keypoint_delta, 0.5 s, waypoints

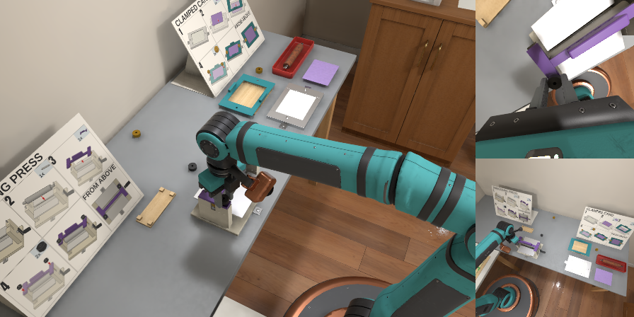R -42 867 638, 0 100 0, 74 0 67, 26. Camera 1795, -1 75 67, 100 1 0

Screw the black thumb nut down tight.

R500500499516500540485500463
